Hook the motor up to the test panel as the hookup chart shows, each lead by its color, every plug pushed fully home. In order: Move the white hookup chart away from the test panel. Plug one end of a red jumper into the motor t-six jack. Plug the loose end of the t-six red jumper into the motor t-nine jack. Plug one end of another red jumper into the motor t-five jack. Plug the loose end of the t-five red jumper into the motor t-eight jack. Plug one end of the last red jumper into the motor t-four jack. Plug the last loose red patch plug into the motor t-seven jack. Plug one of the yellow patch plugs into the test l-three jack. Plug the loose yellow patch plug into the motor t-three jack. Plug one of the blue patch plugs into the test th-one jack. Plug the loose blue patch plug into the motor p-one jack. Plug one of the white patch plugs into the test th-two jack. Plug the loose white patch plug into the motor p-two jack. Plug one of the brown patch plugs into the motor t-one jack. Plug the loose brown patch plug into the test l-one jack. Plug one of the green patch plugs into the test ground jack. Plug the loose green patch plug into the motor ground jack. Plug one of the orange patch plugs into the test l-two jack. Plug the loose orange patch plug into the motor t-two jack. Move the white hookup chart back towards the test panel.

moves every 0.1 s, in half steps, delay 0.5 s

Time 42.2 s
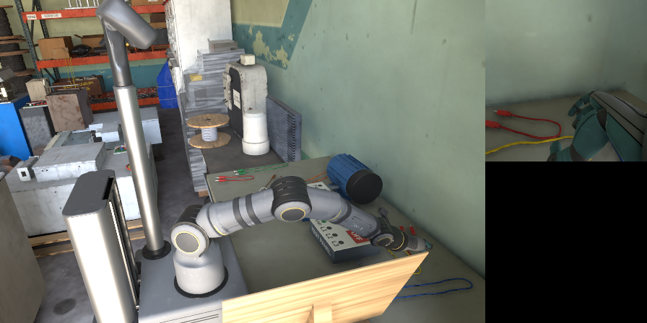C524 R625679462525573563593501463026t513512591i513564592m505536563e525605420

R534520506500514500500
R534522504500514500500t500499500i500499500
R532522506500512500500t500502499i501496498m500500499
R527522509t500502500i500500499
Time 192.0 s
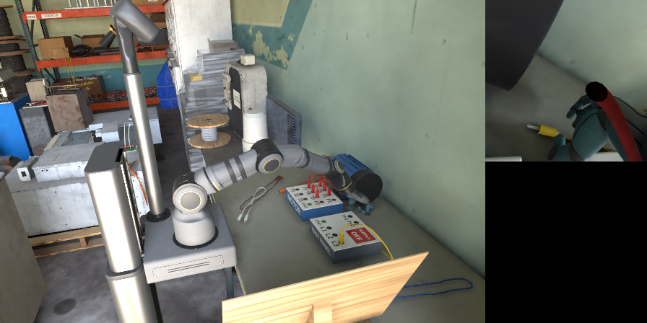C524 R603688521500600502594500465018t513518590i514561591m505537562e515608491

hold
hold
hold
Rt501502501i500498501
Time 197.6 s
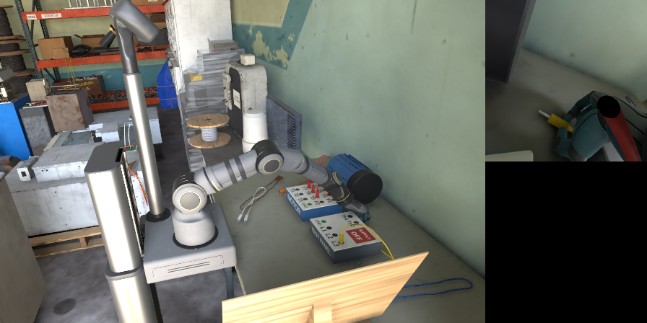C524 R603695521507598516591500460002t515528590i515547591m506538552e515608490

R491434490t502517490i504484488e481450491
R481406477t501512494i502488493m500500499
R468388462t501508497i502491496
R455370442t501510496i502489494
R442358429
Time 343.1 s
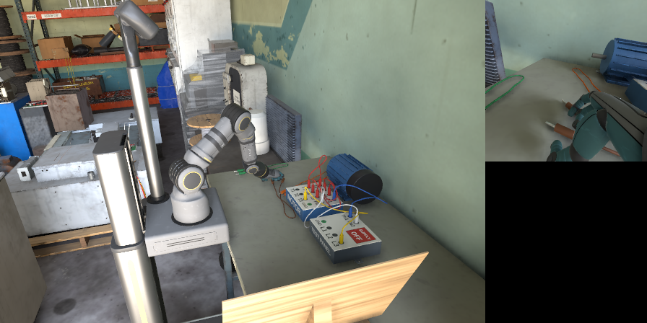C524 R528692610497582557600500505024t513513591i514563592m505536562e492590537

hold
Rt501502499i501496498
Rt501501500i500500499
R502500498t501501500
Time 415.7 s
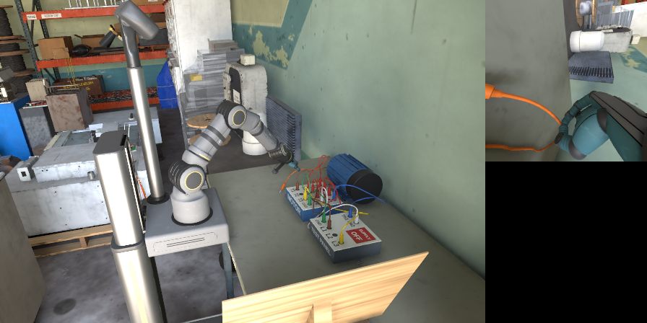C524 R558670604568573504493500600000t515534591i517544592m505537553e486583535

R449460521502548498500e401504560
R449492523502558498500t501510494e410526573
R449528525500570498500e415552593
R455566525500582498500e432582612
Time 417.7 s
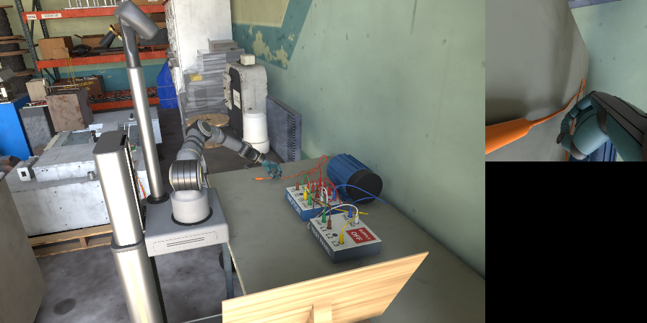C524 R535692612538573443583500556000t513536590i516542591m505537553e452614573

Rt500496504i499504504m500499504
R500496498t499481513i497520513m500500505
Rt499467515i497536514m500500505
Rt499468510i497532509m500500505
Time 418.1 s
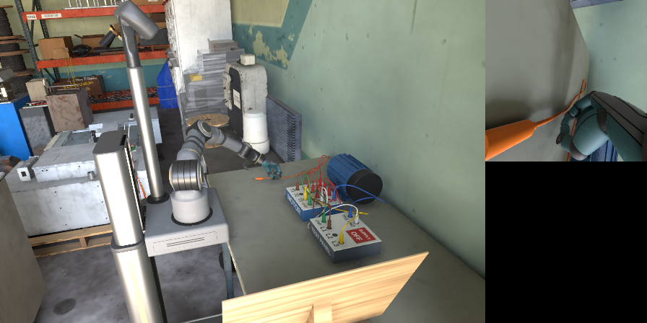C524 R535692612538573443583500556000t514535590i517543591m506538552e452614573

R502498498t500478503i499525501m500500504
R504498498t500489500i500516498
R502494498
Rt500497500i500501500
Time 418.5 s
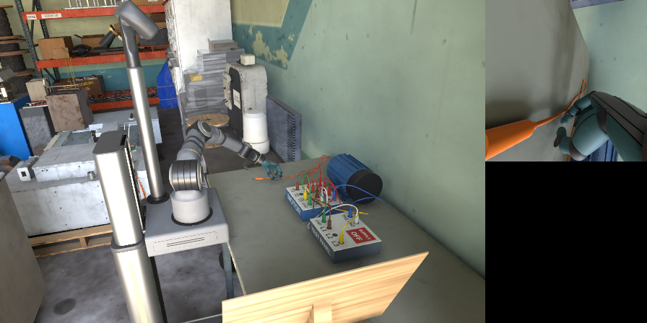C524 R535692612538573444583500556016t514519601i514559603m505537558e452614573

R500494498t499500500i500495501
R502494498i500494501
R502494498t500501500
R502494498
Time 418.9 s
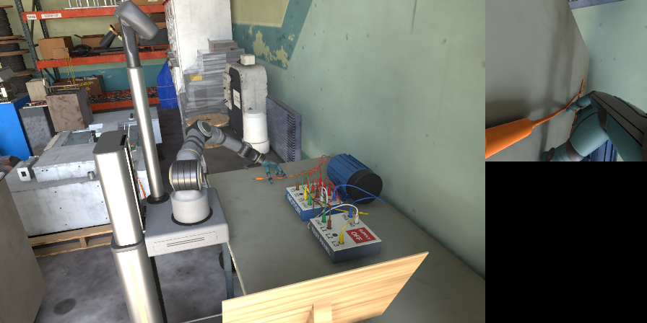C524 R535691612538573443583500556052t513497604i513587604m505537562e452614572

hold
hold
hold
hold
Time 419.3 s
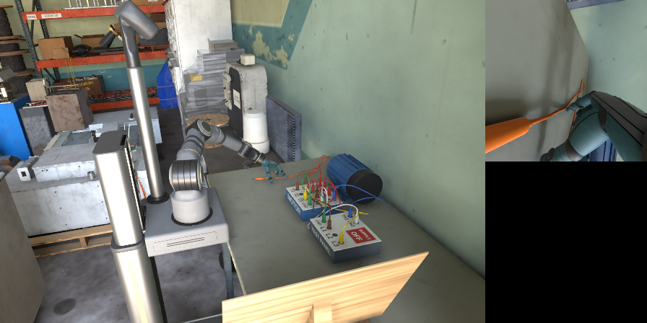C524 R535691612538573443583500556050t512497604i513582605m505537562e452613572

R498498496
R494498494
R487494489
R481490485
R479476483
R483458483
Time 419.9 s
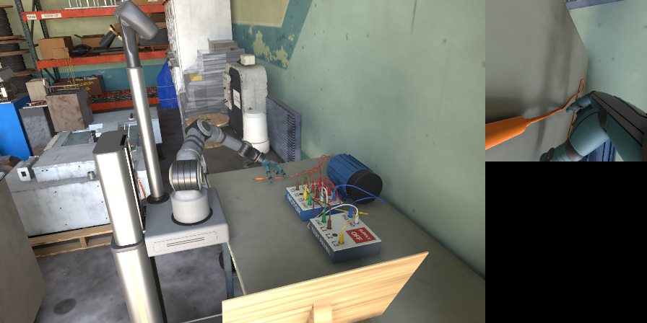C524 R535690612538573443583500556049t513497604i513582605m505537562e452613572

R497444474
R510438461
R521444455
R525454454
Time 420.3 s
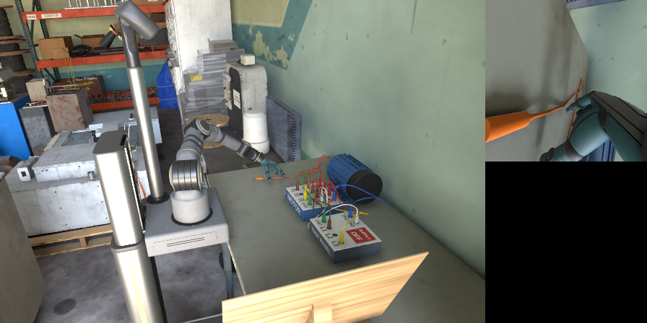C524 R533689611538573444583500556049t513497604i513582605m505537562e449611572

R522470467
hold
hold
hold
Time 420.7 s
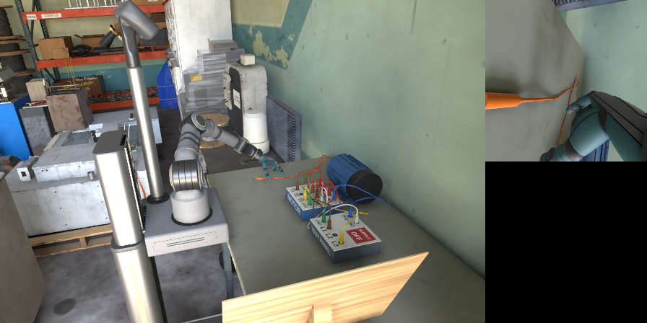C524 R532682607538573444583500556049t513497604i513582605m505537562e447603569

hold
hold
hold
R500490498t500502498i500496496
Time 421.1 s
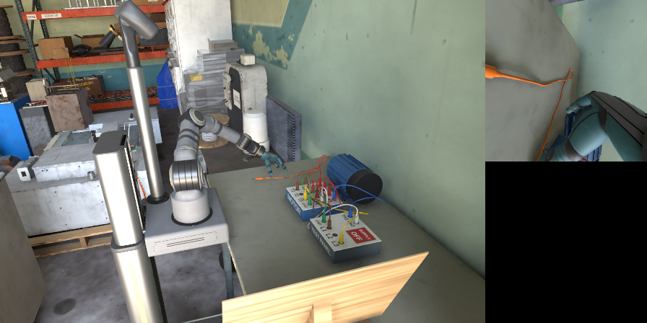C524 R535677602538573444583500556049t513497604i513582605m505537562e448600567

R500476498502500502500t500507493i500490488
R496448500506494506500t500512487i500489487
R492420504515488511500t500510488i500490490
R487388513525476521500t500510492i501490496
R485370521534466530500t501509497i501492499
R492372540540456540500t500503499i500496500
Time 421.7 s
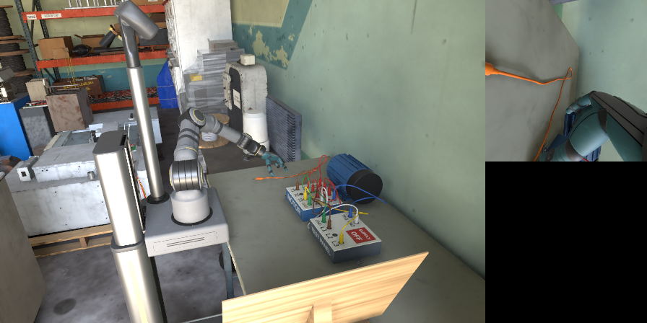C524 R535676602538573444583500556043t513500603i513576602m505537562e448599567

R501386558545452546500t500504499i500498499
R506412570545448552500
R500440570545446556500i500499500
R477470545543446560500
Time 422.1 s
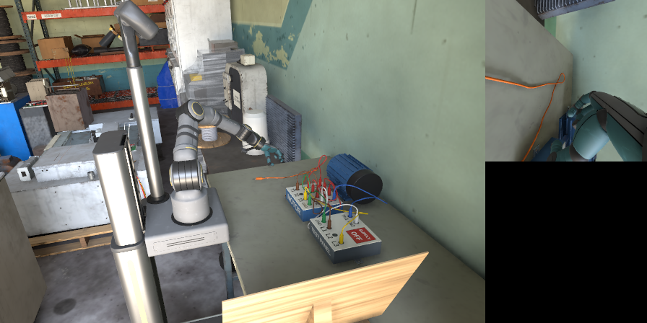C524 R534663604536582455577501563024t513513591i514563592m505537562e449586558

R453500519540446562500i500497500
R440538495536446564500t500501500i500499500
R437574488530446566500i500501500
R452614495526446571500i500501500
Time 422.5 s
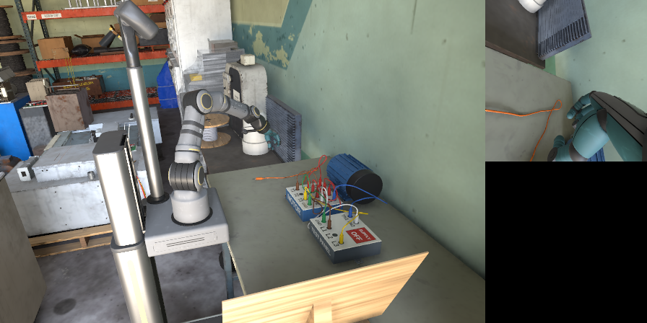C524 R533650614521596481558503581019t513517590i514561591m505537562e463576543

R464642504520446573500i500501500
R479652513516450571500
R485650515512454565500
R491626513507464552500
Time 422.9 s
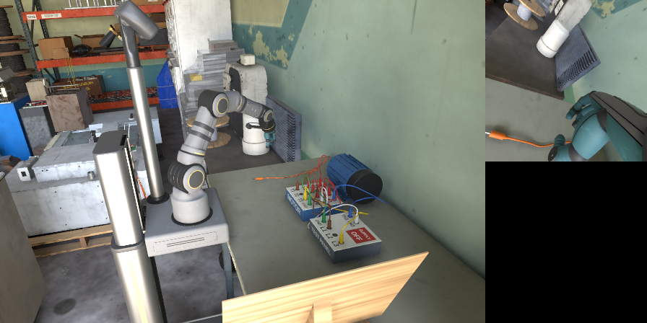C524 R525652617496600499537503593018t513518590i514559591m505537562e473575536

R492598506504474538500
R494560502501484522500
R496532498501492512500
hold
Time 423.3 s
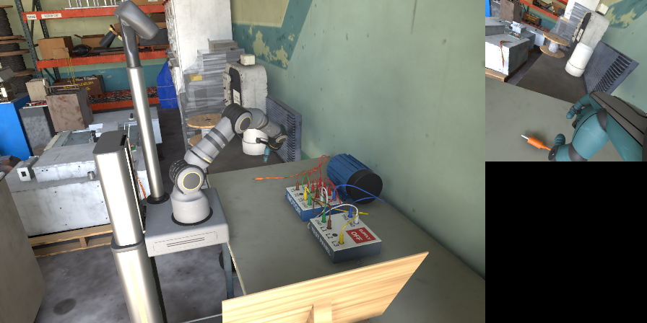C524 R519672618461592501509502600018t513518590i514561592m505537562e493589535

hold
hold
hold
hold
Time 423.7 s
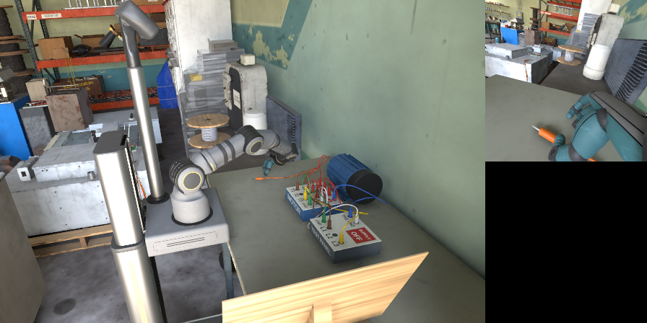C524 R517686619443582496494500600018t513518590i514561592m505537562e502614541

hold
hold
R500496498
hold
hold
R500498498
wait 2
R496508498500504500500
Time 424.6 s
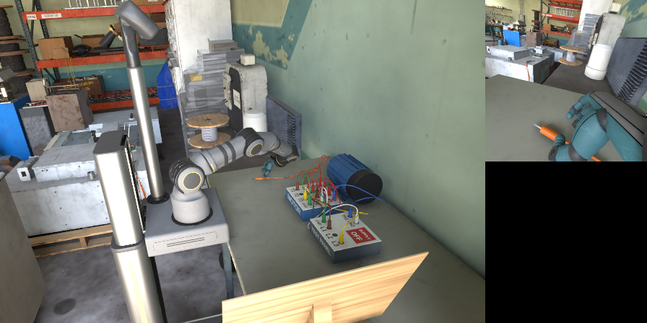C524 R517687619443582496493500600018t513518590i514561592m505537562e503615541

R490520497500508500500
R486532495500510500500
R484540495500510500500
R488538495500508500500
R492532496
R496520498
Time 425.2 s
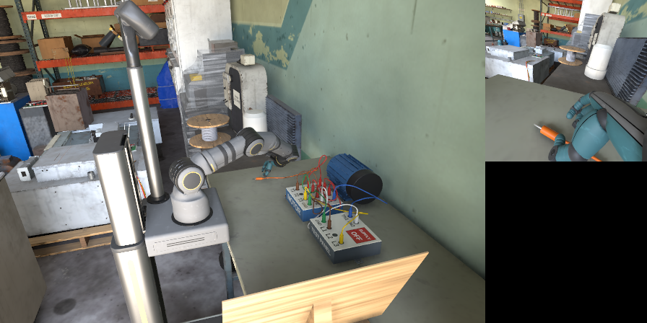C524 R516688619443582497495500600018t513518590i514561592m505537562e503614541

R498510498
hold
hold
hold
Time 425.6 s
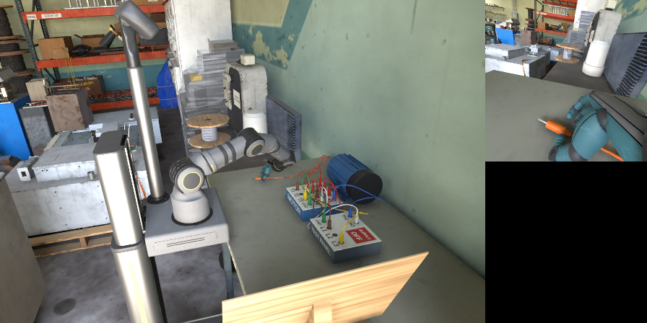C524 R514694619442582499499500600018t513518590i514561592m505537562e503615540

Rt501502500i500498500
Rt501505500i500495500
hold
Ri500496501
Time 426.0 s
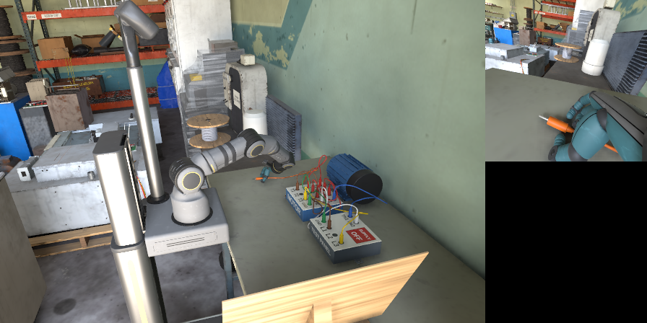C524 R514694619443582500500500600018t514518590i514561591m505537562e503615540

Ri501496501
Ri501496501
Rt500502500i501495500
Rt500503500i500495500
R500502498t500503500i500495500
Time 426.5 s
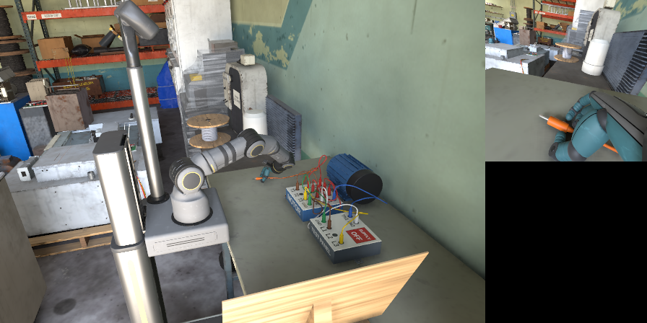C524 R514695619443582500500500600012t515522590i514557591m505537562e503615540

Rt500503500i500495500
Rt499503500i500495500
Rt499500500i500499500
Rt500504498i501495497m500500499
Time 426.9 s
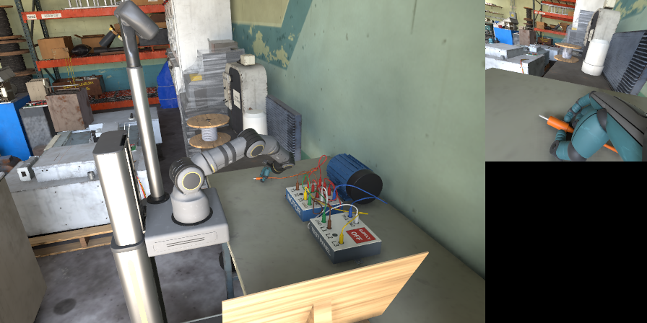C524 R514695619443582500500500600007t515524590i515551591m505537562e503615540

Rt501508496i502492495m500500497
Rt501510496i502491495
Rm500500497
Rm500500497
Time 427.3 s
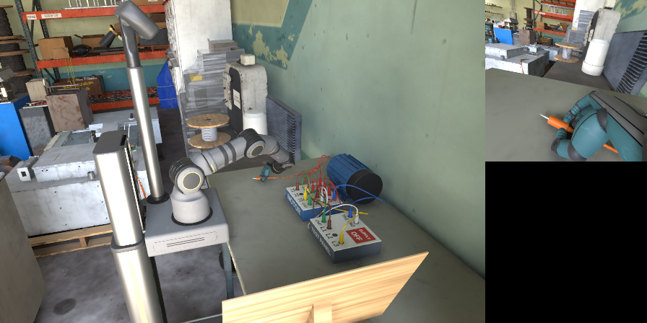C524 R514695619443582500500500600004t515526590i515548592m505537562e503615540

hold
Rm500500497
hold
hold
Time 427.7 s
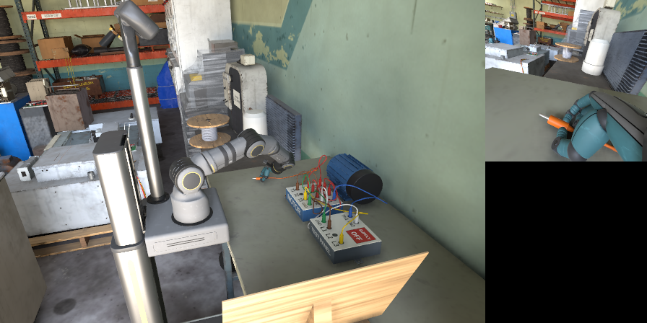C524 R514695619443582500500500600002t515527589i517547591m505537559e504616540

R500492500t501514493i502486492m500500498e494492506
R500482500t502521488i503481486
R498460500502498498500t502520489i503482487m500501498
R498436498502498494500t502517491i503485490m500501498
R496406498501496488500t502512494i502488493
R494380498501492480500i502489493
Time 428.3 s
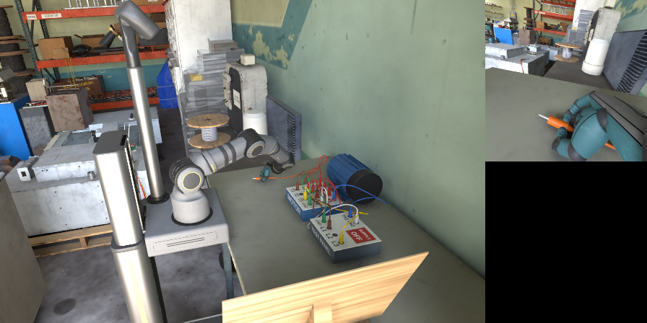C524 R514695619442582500500500600002t515527590i516547591m505537555e503615540

R488354499502488470500t502514493i502487492
R482336499504484462500t502516491i502485489
R476326499505480454500t502518490i503483488
R472322500507480452500t503520488i504481486
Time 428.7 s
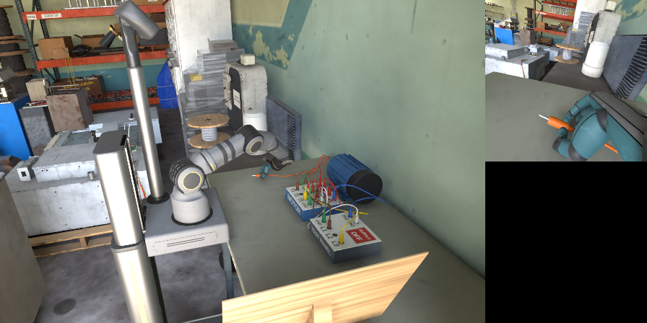C524 R513687619445583500499500600002t514528590i516546591m505538553e502609540

R466322500507480450500t504522486i504480484
R460322500509480449500
R452324499509480449500
R446326499511480451500
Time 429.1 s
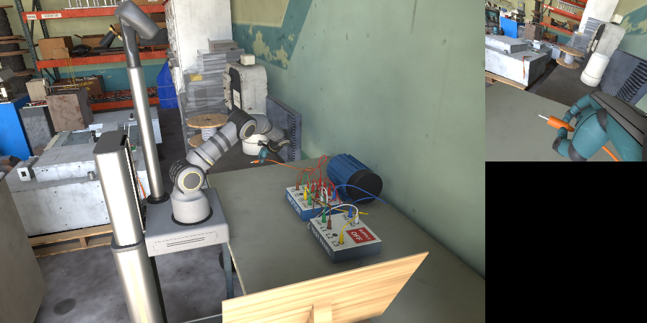C524 R512665619460592498492499600002t514528590i516546591m505538552e494591536

R444328499513480451500
R442328499515480451500
R444328499517480451500
R444328499517480453500t503518489i504483487
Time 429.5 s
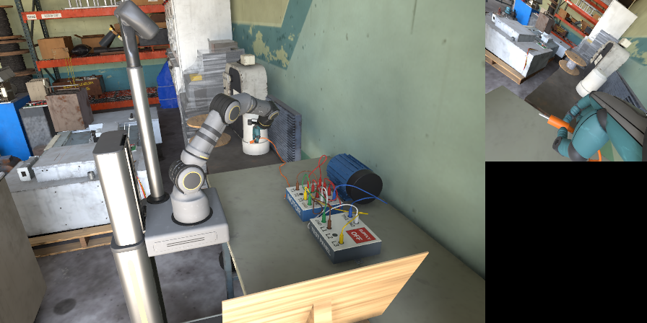C524 R507639619486599499481498598001t514528590i516546591m505538552e479576531

R446328499519480453500t502514492i503486491m500500499
R448330497519480453500t501510495i502490494
R454330497521480453500
R462328496523480455500
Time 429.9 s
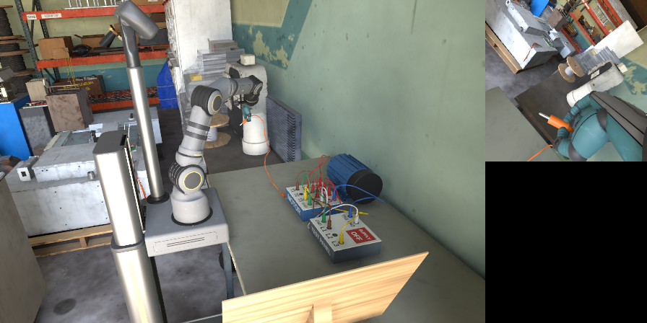C524 R500613620512599506471497596001t515528590i516546591m505538552e466569525

R476326495525482454500
R486328495526482456500
R494338494526484458500t502512494i502489493m500500501
R496354494524484465500t502515493i503487492
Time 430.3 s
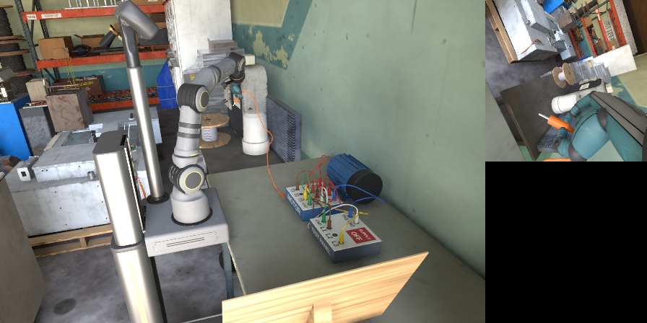C524 R492587620534592518460497592002t514528590i516546591m505538552e457566521

R500384494520488471500t502517491i503485489
R502414494515492479500t503519490i503483488
R504448496t503520488i504482486
R504472498506498494500
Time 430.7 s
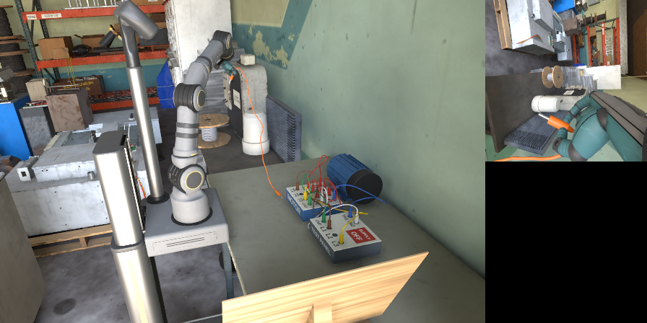C524 R489561621552579534450496587002t514527590i516546591m505538552e457566522

R504488498t503516492i503485490m500500499
Rt502511495i502489494
Rt502510495i502490494
hold
